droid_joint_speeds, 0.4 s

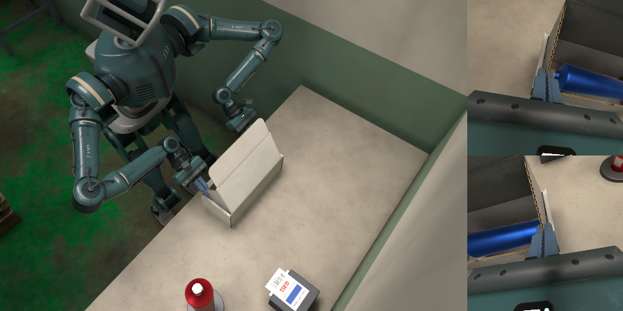R joints 82 44 -110 133 -165 84 105, 453 -146 932, 79 -1 -61, -3 -100 -1, 2. L joints 85 42 -113 132 -163 83 107, 453 138 933, 78 1 -62, 2 -100 2, 2. Torso joints 406. Base. Camera 908 -522 2077, -35 40 -84, 78 63 -2

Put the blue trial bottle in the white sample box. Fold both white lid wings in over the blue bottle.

[0.00, 0.00, 0.00, 0.00, 0.00, 0.00, 0.00, 1.00, -0.01, -0.01, 0.00, 0.00, -0.02, 0.01, 0.01, 0.86, 0.000, 0.000, 0.000, 0.000]
